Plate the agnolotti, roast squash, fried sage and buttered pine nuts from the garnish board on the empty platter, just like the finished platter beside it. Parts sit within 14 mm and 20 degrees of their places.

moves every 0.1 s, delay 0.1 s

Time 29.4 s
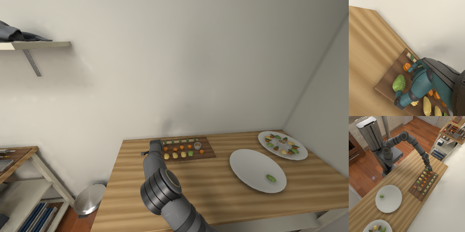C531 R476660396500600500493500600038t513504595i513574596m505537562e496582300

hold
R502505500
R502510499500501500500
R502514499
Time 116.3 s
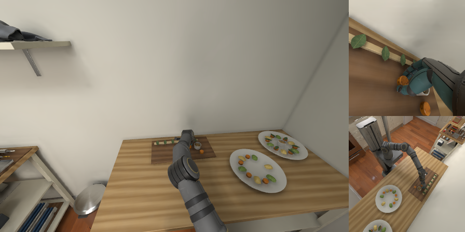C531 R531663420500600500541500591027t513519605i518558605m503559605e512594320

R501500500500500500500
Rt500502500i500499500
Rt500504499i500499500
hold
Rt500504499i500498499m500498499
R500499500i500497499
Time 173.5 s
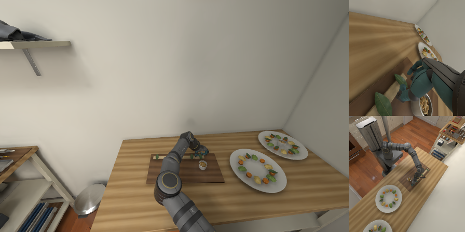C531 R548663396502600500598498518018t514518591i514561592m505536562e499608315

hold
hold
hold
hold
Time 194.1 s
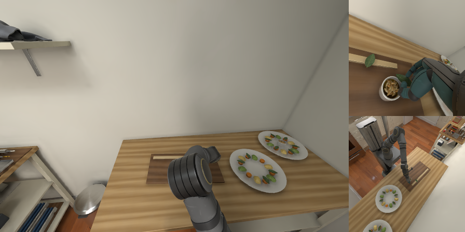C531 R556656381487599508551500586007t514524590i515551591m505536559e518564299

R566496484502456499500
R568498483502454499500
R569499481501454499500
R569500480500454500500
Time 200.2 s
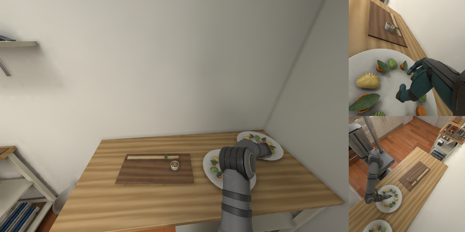C531 R579654374491599494427498569018t514518590i514561591m505536562e550575317

R418500521503480498500e467496497
R418499521503480499500e469499498
R418499521503480499500e471503500
R418499521503480499500e472506502
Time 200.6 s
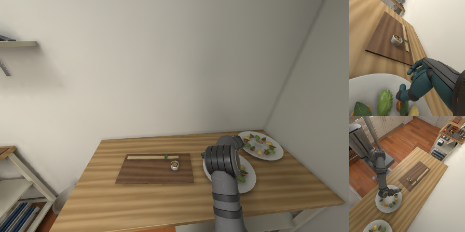C531 R552655381495600495413498550018t514518590i514561591m505536562e538573316

R418500521503480499500e474511504
R418500521503480499500e475515506
R419500521503481500500e476520508
R421501520503483500500e477524510
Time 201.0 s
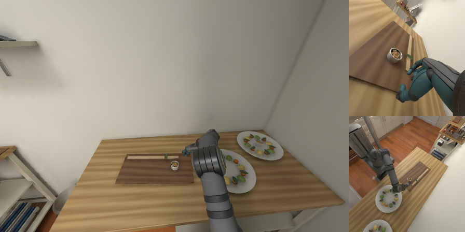C531 R524654388497600497404498528018t514518590i514561591m505536562e529576317

R425504519503486501500e479528511
R437507516502490500500
R451510513
R469510508501498501500
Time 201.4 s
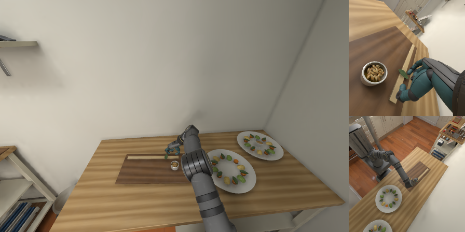C531 R499656394498600499401498510018t514518590i514561591m505536562e522586321

R483509505
R493506502501500501500
hold
hold
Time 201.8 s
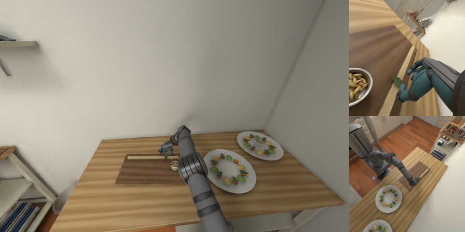C531 R490659396498600500400498509018t514518590i514561591m505536562e520591322

hold
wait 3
R502499500
hold
R502499499
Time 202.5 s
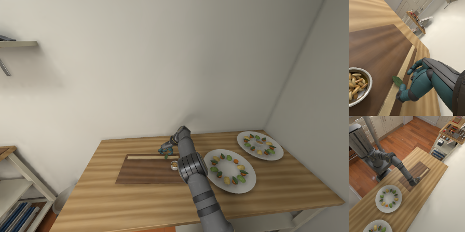C531 R490659397497600500400497509018t514518590i514561591m505536562e520591322

hold
hold
hold
R501504501
R500510501
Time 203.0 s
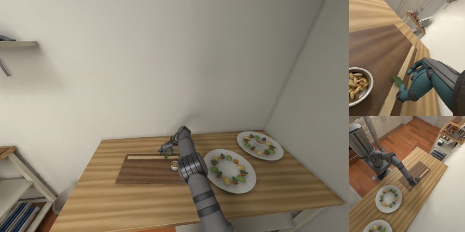C531 R490659396498600500400497509018t514518590i514561591m505536562e520590322

R500514501
R500515500500499500500
R501513500
R501509500
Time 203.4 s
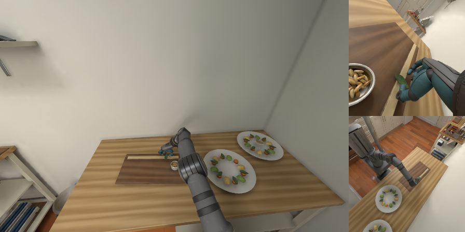C531 R490663397498600500400498508018t514518590i514561591m505536562e520592323

hold
hold
R500500500
hold
hold
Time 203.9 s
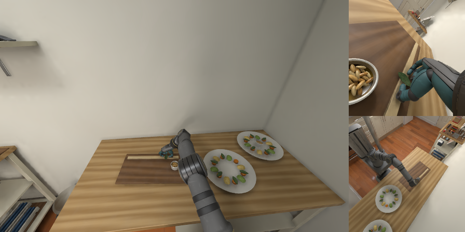C531 R490666397498600500400498508018t514518590i514561591m505536562e520594324

hold
R501500499t500503500i500497500
Rt500505500i500495500
hold
Ri500495500
Rt500502500i500495500
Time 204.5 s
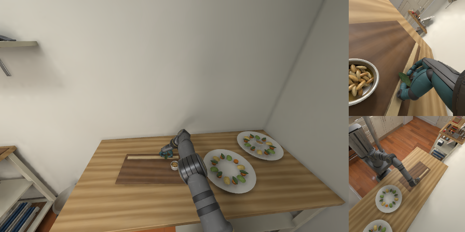C531 R490666396498600500400498508012t514521590i514557592m505536562e520594324

Ri500495500
Rt501502500i501495500
Rt500499500i500499500
Rt500500499i500499499m500500498
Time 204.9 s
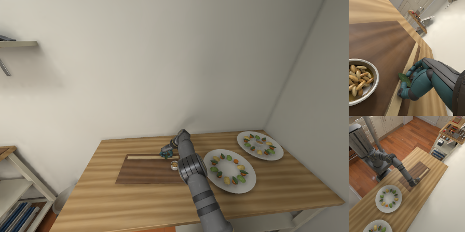C531 R490666396498600500400498508008t514523591i515552592m505536562e520594324

Rt500502499i500498499
Rm500500498
Rm500500498
R500497500
R501492500
R502483500m500500499
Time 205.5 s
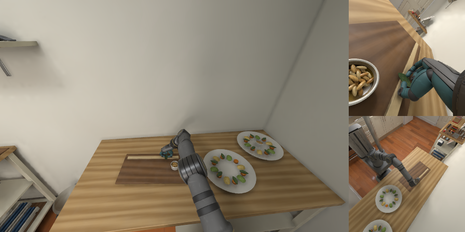C531 R490666396498600500400498508007t514524590i515552592m506536559e520594324

R508475499500501500500
R526472498500504500500
R546475496499507500500e512475492
R565483495499512500500e517474491
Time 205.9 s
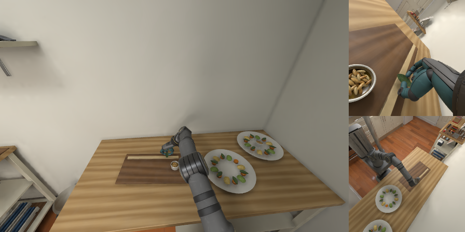C531 R493659396498600501400498509007t514524590i515551592m506536558e521589322

R575490494500516500500e519476492
R579496493500519500500
R580498493500520500500
R580499494500520500500
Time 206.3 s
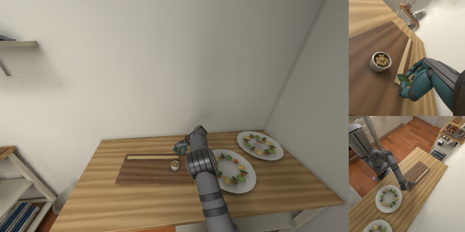C531 R516654395497600501403497525007t514524590i515551592m506536558e527580319

R580499494499520500500
R580500493499521500500e524496501
R581500493500521500500e524499502
R580500493500521500500
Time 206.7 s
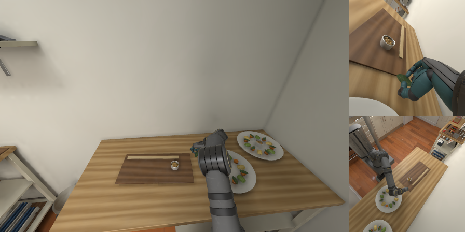C531 R543654393497600501412497548007t514524590i515551592m506536558e536577319

R580500494500520499500
R580500494500520499500
R580500494500520500500
R579502493500519500500e534516504
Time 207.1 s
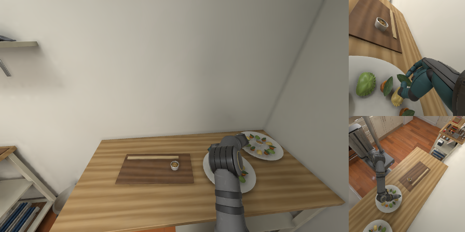C531 R569655391498600501426497567007t514524590i515551592m506536558e546578320

R576505494500517500500e535521504
R564511495500512499500e533524504
R549516496e530524503
R530518497500503500500e520519502
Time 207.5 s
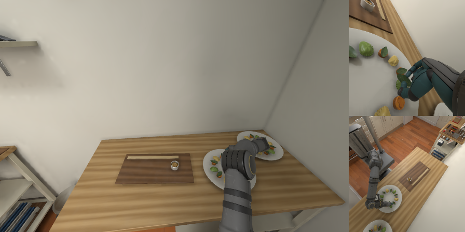C531 R595656389498600502441497581007t514524590i515551592m506536558e557585321

R514517499
R504513500
R500509500
R500505500
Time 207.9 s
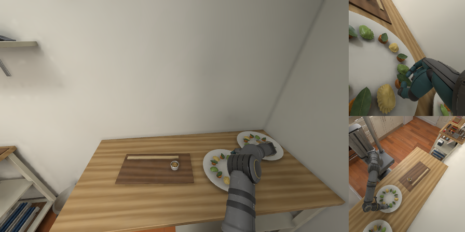C531 R602662388498600502443497582007t514524590i515551592m506536558e563590322

hold
hold
hold
hold
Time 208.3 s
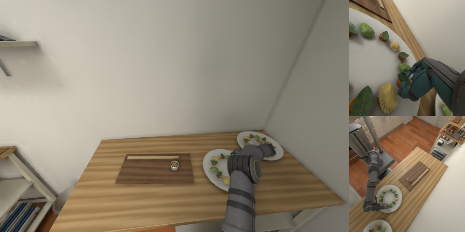C531 R603663388498600502443497582007t514524590i515551592m506536558e563591322

hold
R499500500
R498500500
hold
hold
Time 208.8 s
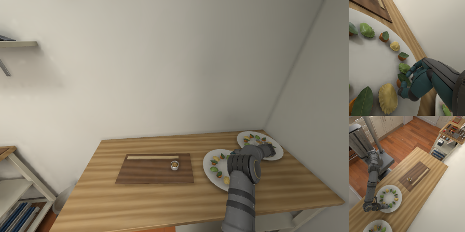C531 R602663388498600502443497582007t514524590i515551592m506536558e563591322

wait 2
Ri500499500
R500499500t500499500i500499500
Ri500501500
R500497500t500498500i500502500
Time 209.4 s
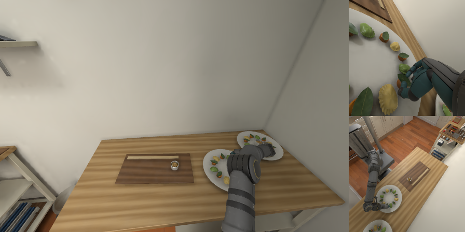C531 R602663388498600502443497582007t514524590i515552592m506536558e563590322

R500490500t500497500i500503500
R500483500t499496500i499506500m500500501
R500478500i499506500m500500502
R500477500m500500503
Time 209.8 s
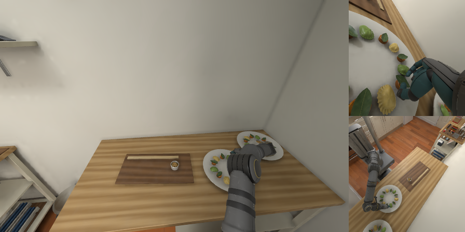C531 R602661388498600502443498582012t514521590i515555592m506536559e563589322

R500484500
Rm500500502
hold
hold
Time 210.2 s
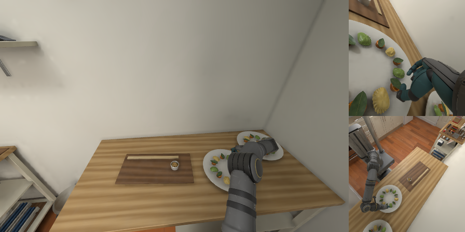C531 R602655388498600502443497582016t514519590i514559592m506536561e562587321

hold
Rt501499501i500502501m500500501
Rt501495507i500508508m499501510
Rt501485513i501518513m498512530
Rt501476512i504525511m499532540
Rt501475506i506520504m500549532
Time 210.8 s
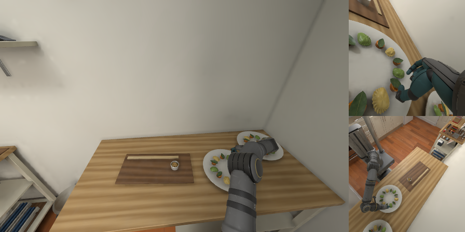C531 R602655388498600502443497582026t514514597i514568600m505537574e562587321

Rt498484501m501539515
Ri503503499m502525502
Rm501512499
Ri501504499
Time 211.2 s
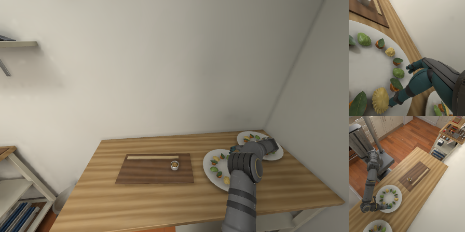C531 R602655388498600502443497582080t514490603i519585606m505583606e562587321

R496496500t500504501i501497500m500496500
R489490500m500495500
R473487498500501499500t500506501m500495500
R452488497500502499500t500505501m500499500e460469492
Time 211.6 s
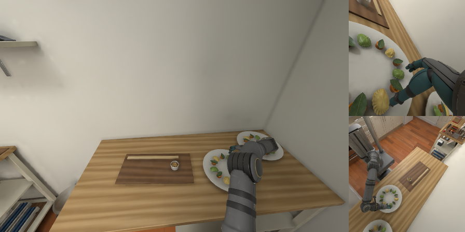C531 R601654388498600502443497582079t513493604i520583606m505585605e561586320

R433493495500505500500t500507501i500499500m500498500e449463486
R421497494500507500500t499501500m500499500e445462480
R417499493499510500500t500504500i499498500m500497500e447463473
R416500493499511500500t500498499i500501500m500499500e452467468
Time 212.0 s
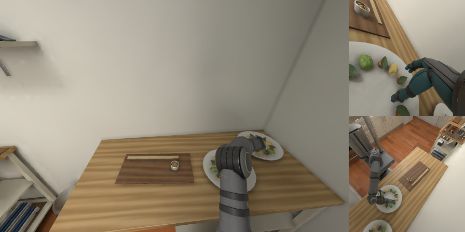C531 R582651387499600502447497585071t513499605i520582606m505583605e546574316

R416500493499511500500i500501500e458472465
R416500493499511500500
R416500493499511500500
R416500493499511500500
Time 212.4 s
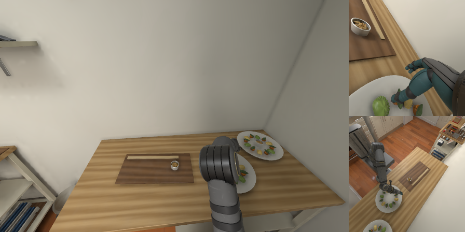C531 R554651385499600502458498591072t513497604i520582606m505582605e531564305

R416500493499511500500
R416499494499511500500e468496474
R416500494500511500500e460503477
R416501494500511500500
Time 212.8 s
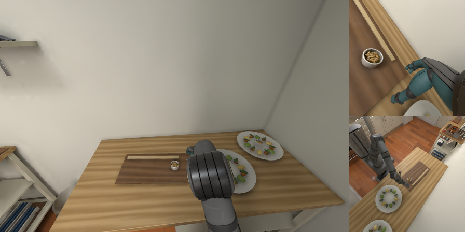C531 R525651382500600500471500596072t513497604i520582606m505582605e522560295

R417504494500511500500
R420508495500510500500
R430514495500507500500
R445519496500505500500
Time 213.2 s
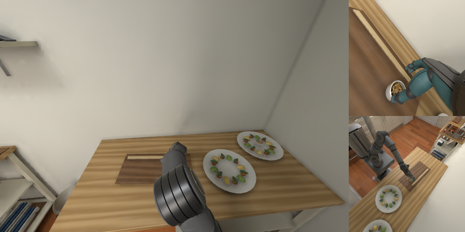C531 R498652380501600500483500599072t513497604i520582606m505582605e505565288

R463520497
R479517498
R490511499
hold
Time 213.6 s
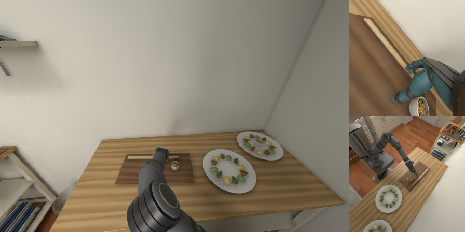C531 R482658379501600500487500599072t513497604i520582606m505582605e494574285

hold
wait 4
R502499500
hold
hold
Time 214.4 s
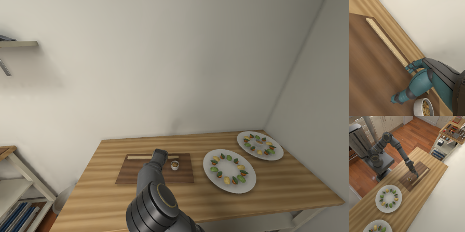C531 R481660379501600500487500599072t513497604i520582606m505582605e493575285

hold
R502505502499500503500e504498506
R502509502499500506500e510495512
R503511504499500507500
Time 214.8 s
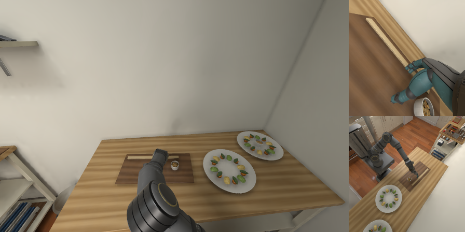C531 R482660379499600500487500599072t513497604i520582606m505582605e494574285

R502509504500500507500
R502506505
R502503506500500503500
R502501509
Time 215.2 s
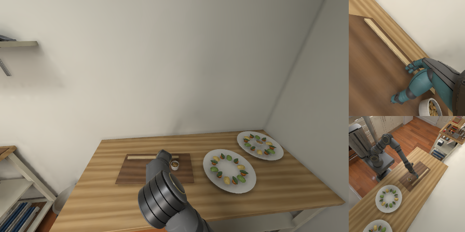C531 R482664380492600499487500599072t513497604i520582606m505582605e498572290

R500500511
R500500516m500501500
R499500522
R499501529m500505500
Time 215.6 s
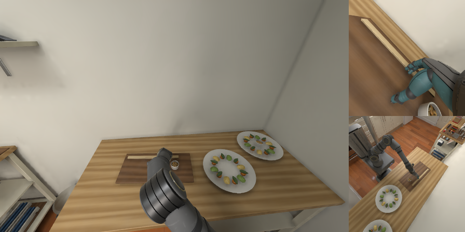C531 R482663384492600499487500599070t513497604i520580606m505578605e498574293

R499500533i500502499m500506500
R499500535m500507500
R499500536i500503499
R499501536m500508500
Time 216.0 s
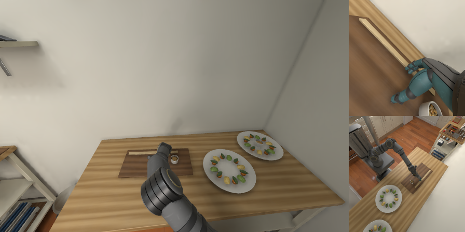C531 R481663394492600499487500599071t513497604i520581605m505579605e497580299

R499501536
R499501535i500501500
R498500535m500507499
R499500533i500499500
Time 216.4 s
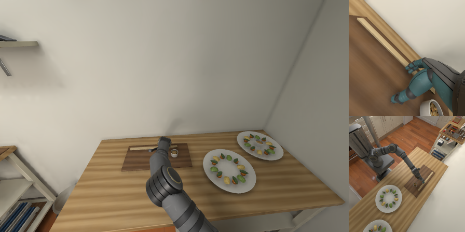C531 R480663406492600499487500599072t513497604i520583605m506581606e497589307

R499500530m500507499
R499500525
R499500520
R500501515
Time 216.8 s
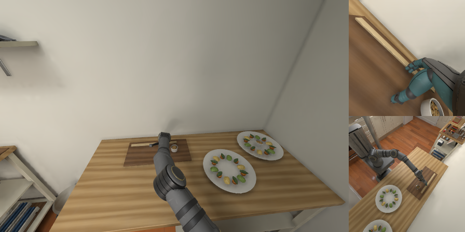C531 R479663415492600499487500599073t513497604i520582605m506583605e501598314

R500500510
R501499505
R501495502m499505500
R501486500
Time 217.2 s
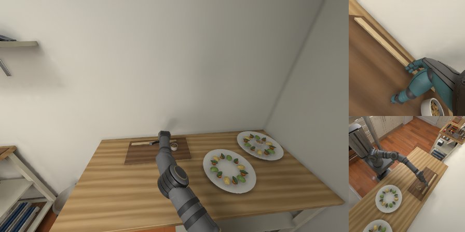C531 R479663418492600499487500599073t513497604i520582605m506583605e503602318

R503476500500500500500
R515468499500500498500m500499500e500483495
R531467500500501496500m500496500e501481494
R547475500501502495500m501495500
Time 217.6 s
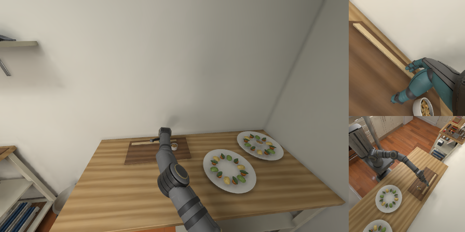C531 R482656418493600499487500599074t513497604i520582605m505586605e504599317

R555487500501502494500
R551498499
R541503499500501497500
R527505499
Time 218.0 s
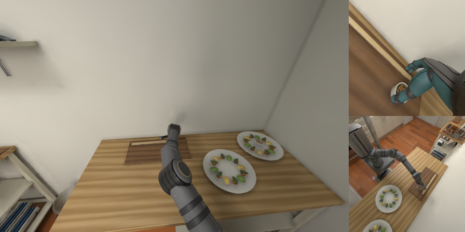C531 R498652418498600500489500599072t513497604i520582605m506582605e505592315

R516505500
hold
hold
hold
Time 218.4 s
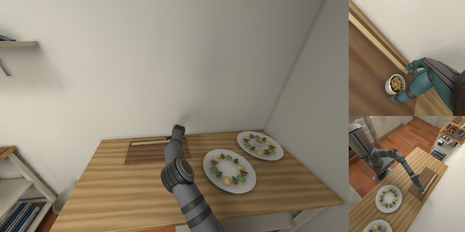C531 R504653418499600500490500599072t513497604i520582605m506582605e507591316

hold
R500506500500500499500t500504500i500496500m500497500
R500512499t500510500i500490500m500491500
R499516499t500513500i500487500m500488500
R500515499t500513500i500487500m500488500
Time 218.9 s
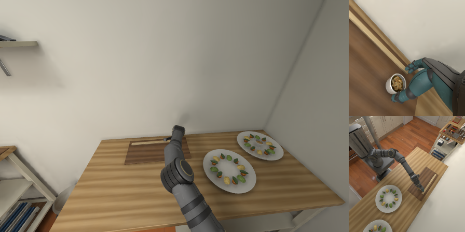C531 R504655418500600500490500599065t513501604i520578605m506579605e507592316

R500512499t500506500i500494500m500489500
R501508500500501500500t500499500i500495500m500495500
Rt499500500i500499500m499500500
Rt500505500i500498500m499500500
